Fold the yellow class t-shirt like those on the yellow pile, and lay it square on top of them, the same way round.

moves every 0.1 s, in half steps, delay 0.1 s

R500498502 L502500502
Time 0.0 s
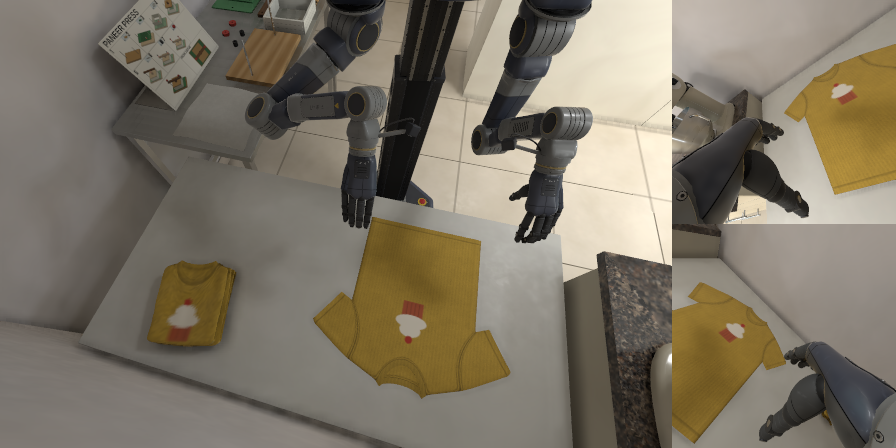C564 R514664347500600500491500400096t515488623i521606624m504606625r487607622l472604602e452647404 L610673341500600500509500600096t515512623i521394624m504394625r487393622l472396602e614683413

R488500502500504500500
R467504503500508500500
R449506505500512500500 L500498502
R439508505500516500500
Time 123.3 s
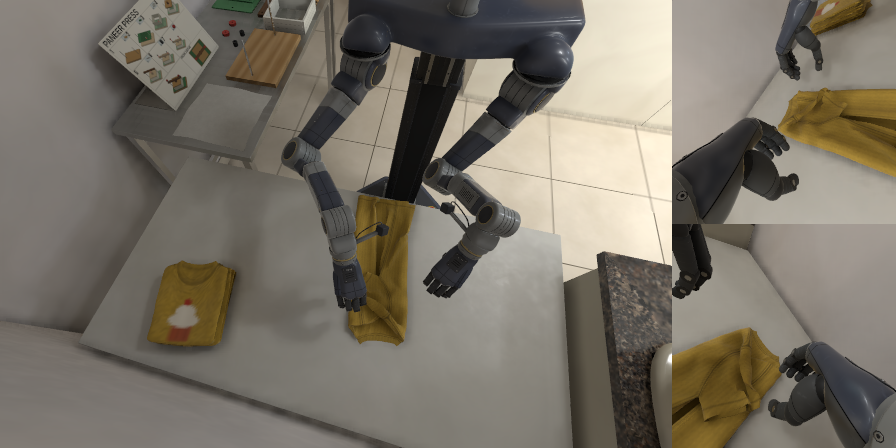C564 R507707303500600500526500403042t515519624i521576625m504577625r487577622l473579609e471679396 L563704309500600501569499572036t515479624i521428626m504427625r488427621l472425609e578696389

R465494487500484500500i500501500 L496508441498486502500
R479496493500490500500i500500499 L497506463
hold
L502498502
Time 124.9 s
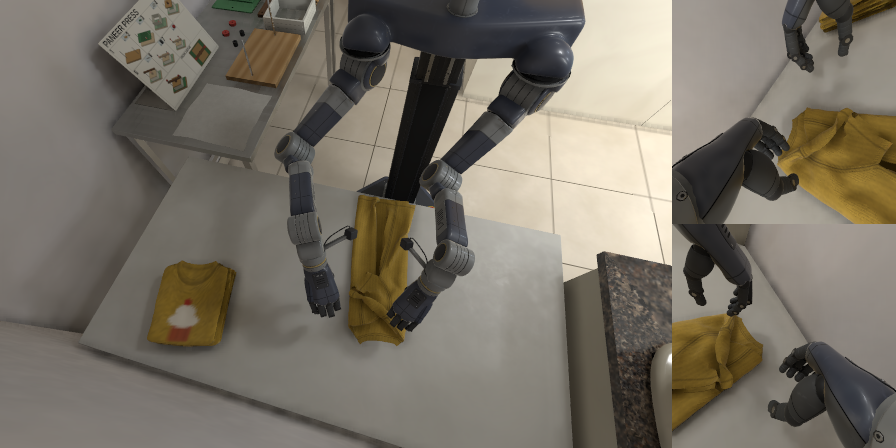C564 R491706300501600500529500404044t515517624i521576625m504577625r487577622l473579609e467675397 L538714292500600501570500572036t515479624i521428626m504427625r488427621l472425609e573687380

R492498501 L472538496498504500500e496496499
L480540497
R500498502 L488538498
L500534500
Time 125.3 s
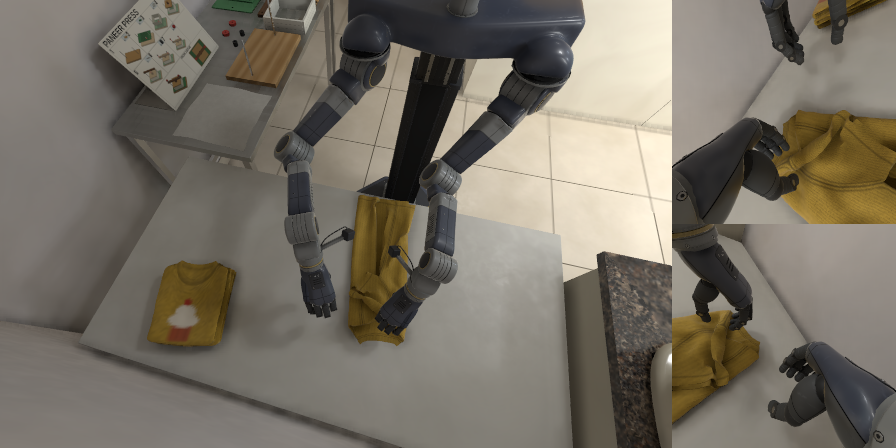C564 R489706300500600500527500404044t515517624i521576625m504577625r487577622l473579609e466675398 L532723291500600500571500570036t515479624i521428626m504427625r488427621l472425609e572687380

L504526503
L504520503
L502510502
hold
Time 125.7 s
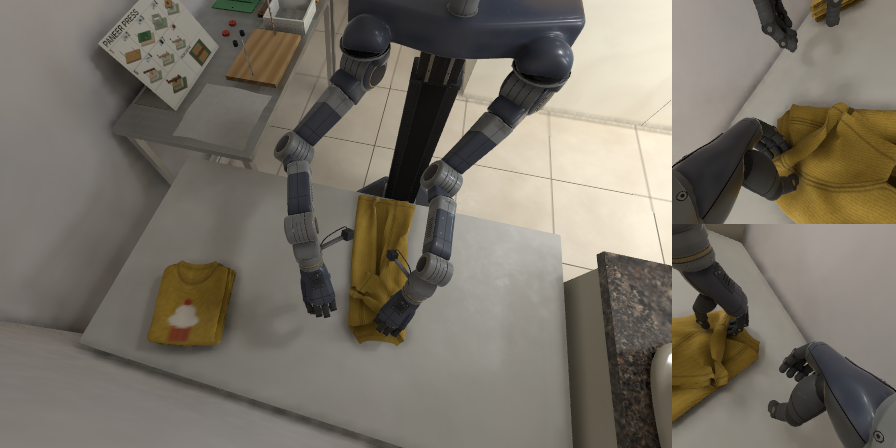C564 R489706300500600500527500404044t515517624i521576625m504577625r487577622l473579609e466675398 L532729291500600500571500570036t515479624i521428626m504428625r488427621l472425609e574689381

hold
Lt500498500i500502500m500501500r500506500l500506500
Lt500493499i500504499m500502499
Lt501489498i500506499m500503499r500505500
Lt501489498i500506499m500504500r500503500l501503500
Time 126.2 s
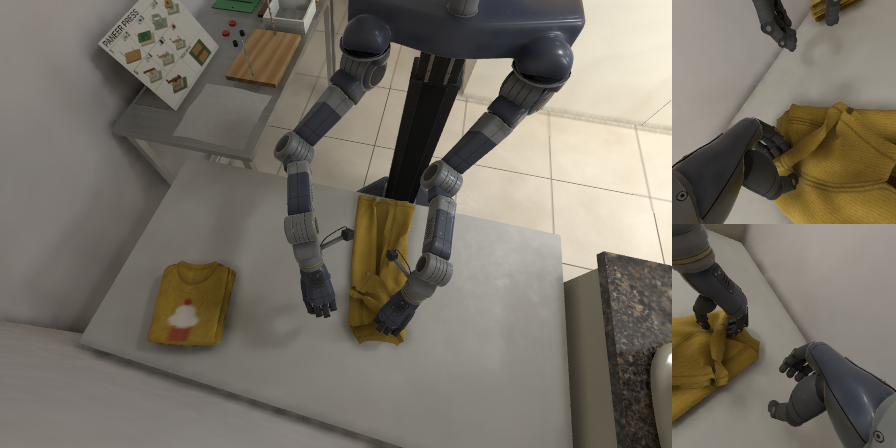C564 R489706300500600500527500404044t515517624i521576625m504577625r487577622l473579609e466675398 L532729291500600500571500570033t515476624i521430625m504428625r488432622l472430609e574689381

Lt500492498m500503500
Lt500495499i500504500m500503500r500503500l500503500
Lt500496499i500503499m500503499r500503500l500503500
Li500503500m500503500r500503500l500503500
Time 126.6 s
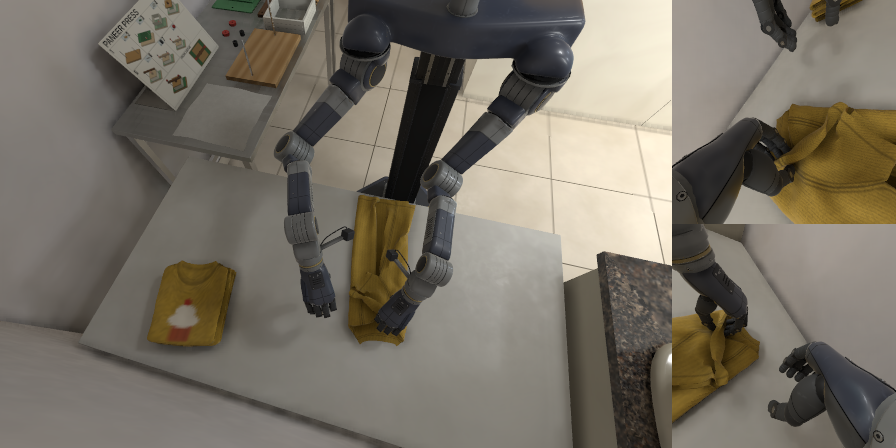C564 R489706300500600500527500404044t515517624i521576625m504577625r487577622l473579609e466675398 L532729291500600500571500570016t516465622i521436624m504432625r488435622l473433609e574689381

Lt500497500i500503500m500503500r500503500l500503500
hold
Lt500498500i500503500m500502500r500503500l500502500
Lt500497500m500503500l500502500
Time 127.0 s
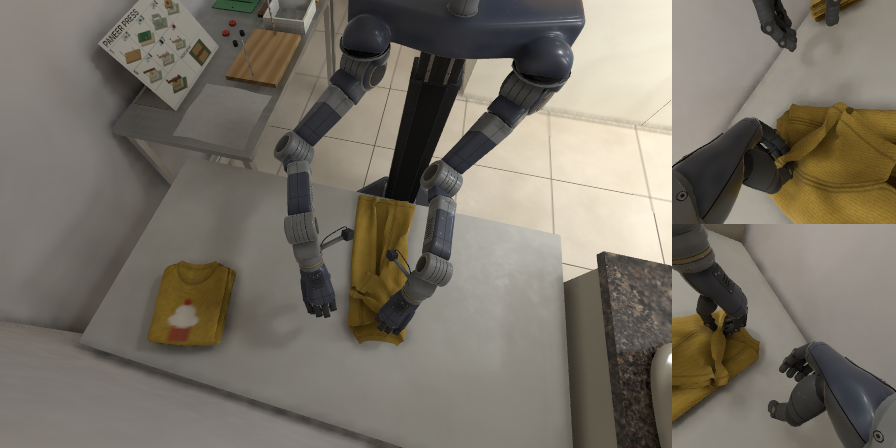C564 R489706300500600500527500404044t515517624i521576625m504577625r487577622l473579609e466675398 L532729291500600500571500570008t516461622i521440624m504437625r488439622l472437609e574689381

Li500503499r500503500l500503500
Lt500497499m500503499l500503500
Lt500497499i500503499r500503500
Li500502500m500502500l500502500
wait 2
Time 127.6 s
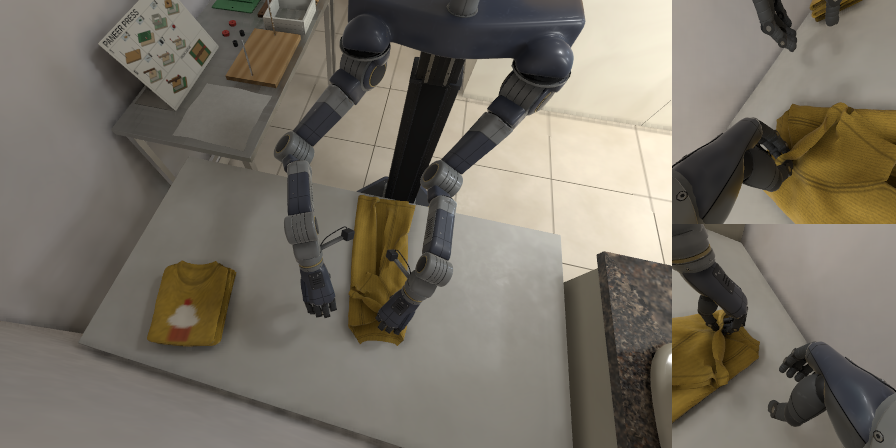C564 R489706300500600500527500404044t515517624i521576625m504577625r487577622l473579609e466675398 L532729291500600500571500570002t516458621i521443624m504441624r488444622l472442609e574689381

Lt500497500i500502500m500501500r500501500l500501500
L502498500
Lt500497499i500503499r500501500
Lt500496499i500504499m500502500r500502500l500502500
L502498502
hold
Lt500495499i499505499m500502500r500501500
L504496501l501501500
L504488501500498500500t500495498r500501500
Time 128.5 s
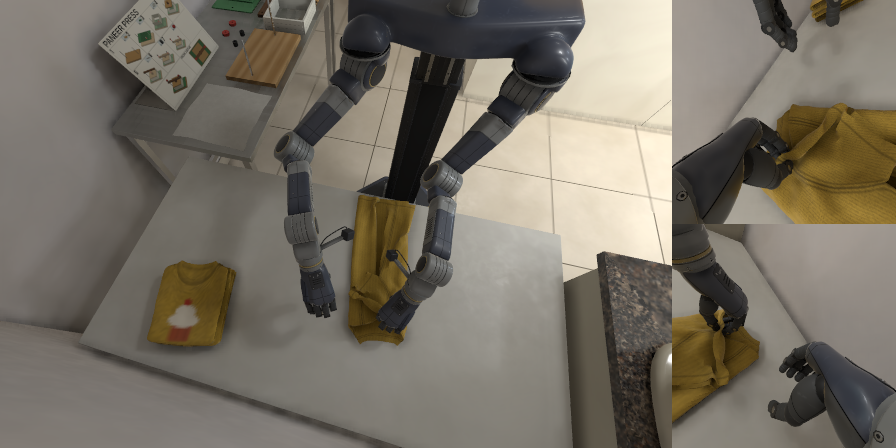C564 R489706300500600500527500404044t515517624i521576625m504577625r487577622l473579609e466675398 L532728291500600500571500570000t516458623i521443625m504443625r488447622l472445609e574689381

L508478497500496500500t500494498i500506498m500502499r500502500l500502500
L515470492500494500500
L522468487500490502500
L529472484500486500500
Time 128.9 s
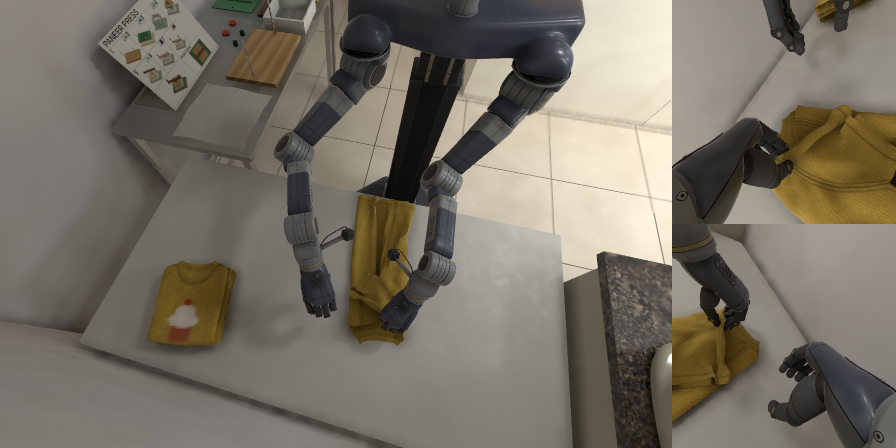C564 R488706300500600500527500404044t515517624i521576625m504577625r487577622l473579609e466675398 L534723289500600500568500573000t516458623i521444625m504445624r488449622l472447609e573687380

L535476481500482500500
L535484481500482500500
L537492481500482500500
L537500483500482500500
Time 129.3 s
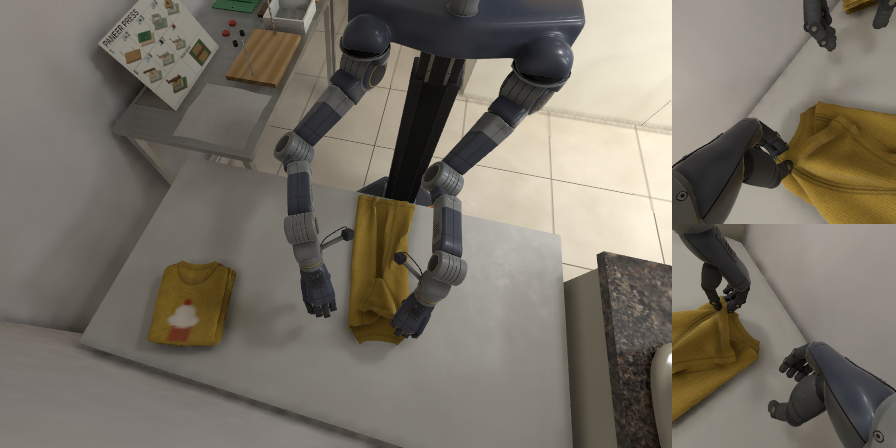C564 R489706300500600500527500404044t515517624i521576625m504577625r487577622l473579609e466675398 L540720286500600500559500580000t516458623i521444625m504445624r488449622l472447609e573687378

L532510486500482500500
L524518489500484500500e500500500
L513522492500488500500
L500524498498492500500
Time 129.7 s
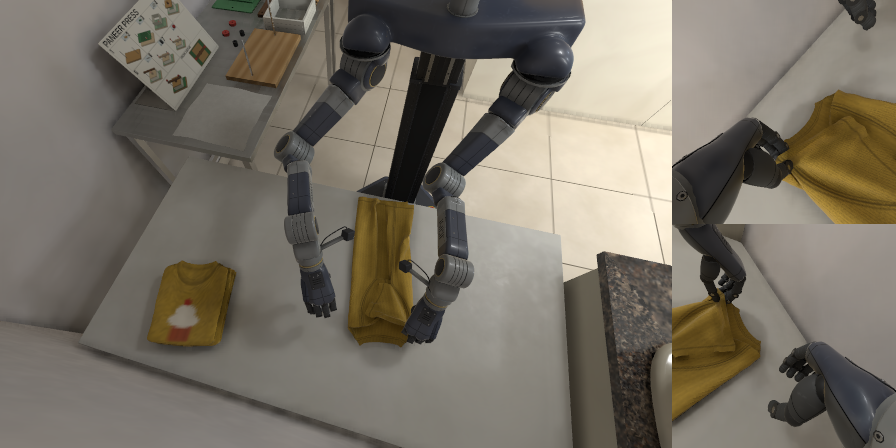C564 R489706300500600500527500404044t515517624i521576625m504577625r487577622l473579609e466675398 L547722282500600500548500588000t516458623i521444625m504445624r488449622l472447609e574687378

L494522501
L489516505500498500500
L493510505
L497504504
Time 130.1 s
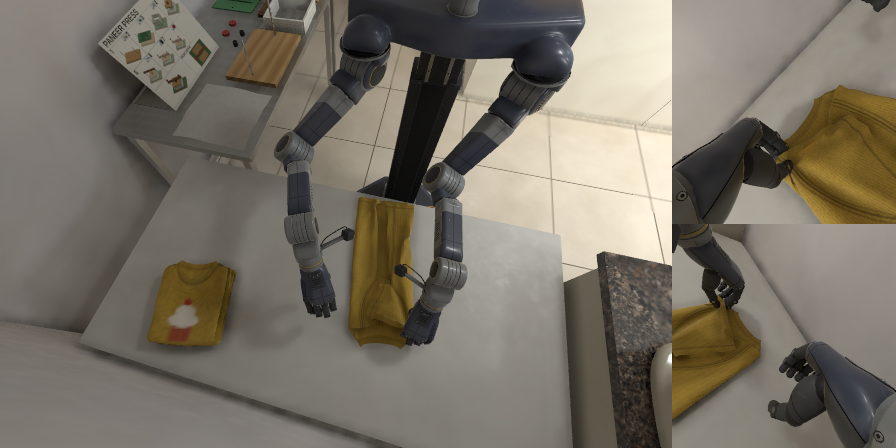C564 R489706300500600500527500404044t515517624i521576625m504577625r487577622l473579609e466675398 L546726282500600500544500590000t515458623i521444625m504445624r488449622l472447609e574688379

hold
hold
R508502497 L500500500
R513506492 L500502498t500499499i500502499m500499500r500497500l500497500
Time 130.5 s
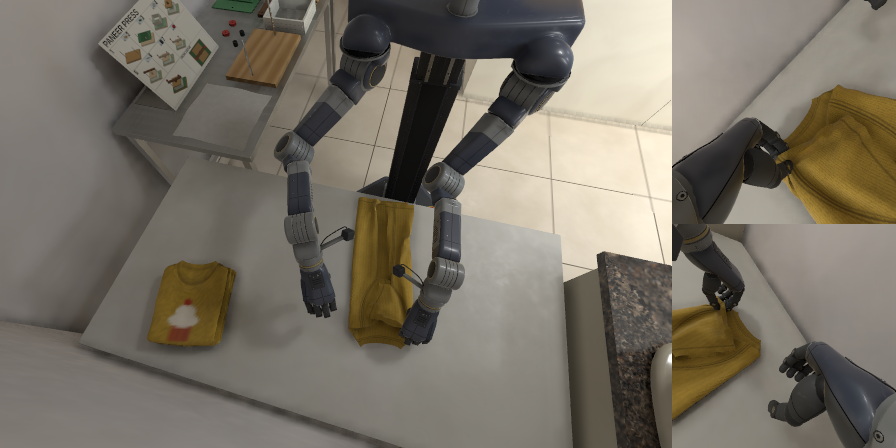C564 R489706300500600500527500404044t515517624i521576625m504577625r487577622l473579609e466675397 L545727282500600500544500590000t515458623i521444625m504445624r488449622l472447609e574688379

R518508490 Lt500507501i500497500m500495501r500491500l499492500
R520508489 L502498498t500509501i500496500m500494501r500491500l500492500
R520508489500498500500 L503496496t500513502i500491501m500492501r500491500l501492500
R520508489 L501494496t500507501i500495500m500496500l501494500
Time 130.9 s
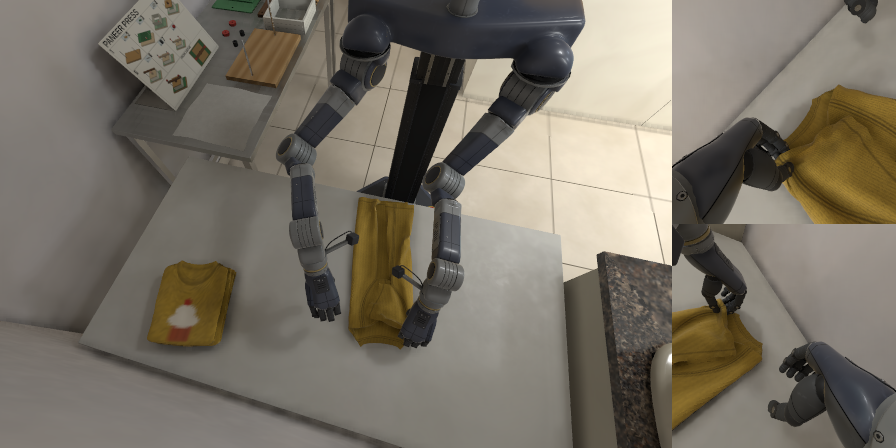C564 R492708297500600500527500404044t515517624i521576625m504577625r487577622l473579609e468675396 L545728281500600500544500590007t515463623i521442625m504441625r488441622l472440609e574688379

R522510487 L500490498t500511500i500490500m500490500r500489500l500488500
R522512485498498500500 L502484498t500513500i500487500m500487500r500486500l500485500
R522510487 L505474497500504500500
R520510487 L507466497500508500500
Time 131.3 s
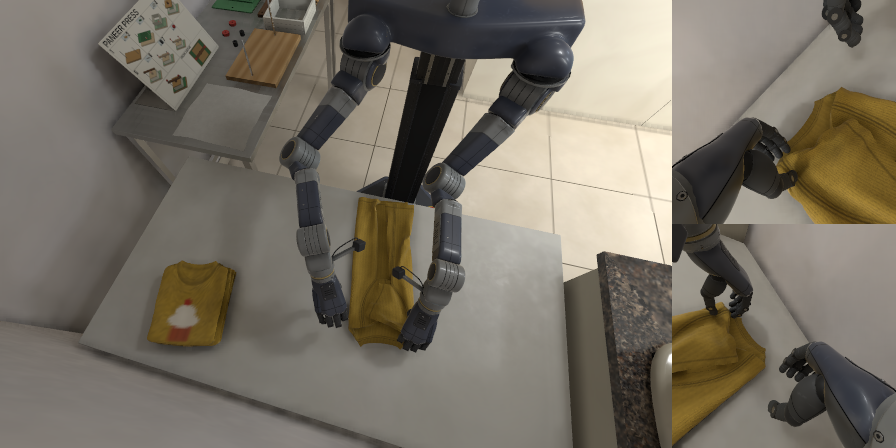C564 R496710294500600500529500404044t515517624i521576625m504577625r487577622l473579609e471675393 L545726280500600500544500590032t515477624i521429625m504429625r488429622l472426610e574687378

R520508487 L510460499500512500500
R518508488500498500500 L514458502500514500500
R516508490 L518460503500512502500
R513506494 L520470503500512502500
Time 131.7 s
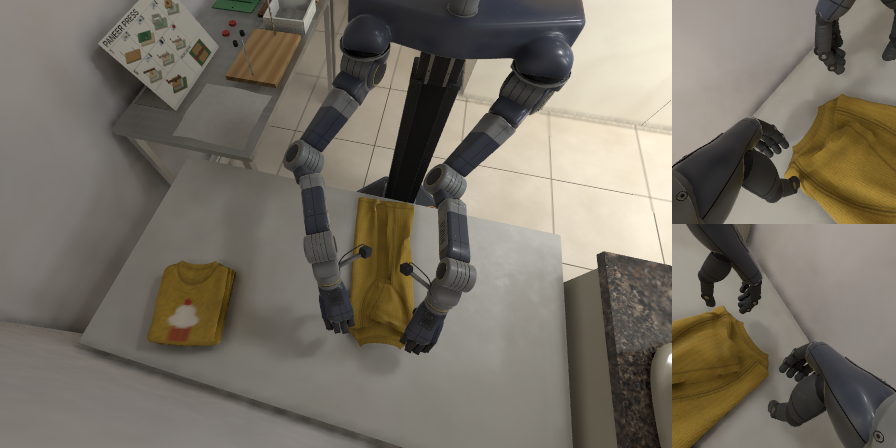C564 R500713291500600500530500405044t515517624i521576625m504577625r487577622l473579609e474674390 L546718280500600500552500586044t515483624i521424626m504424625r488423622l472421609e574684375

R508502497 L514484502500508500500
hold
hold
hold
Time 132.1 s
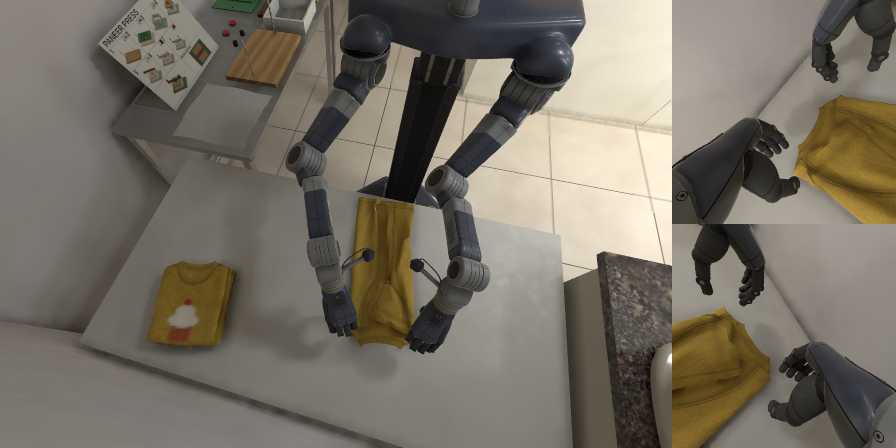C564 R502714289500600500530500405044t515517624i521576625m504577625r487577622l473579609e475674389 L549714280500600500557500582044t515483624i521423626m504424625r488423622l472421609e574684373

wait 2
R509510493502510498500 L498510500502496502500m500499500
R514524484505520495500 L494524497504492503500
R520532477505526493500 L495532493506490503500
R520534475505528493500 L495534493508488503500
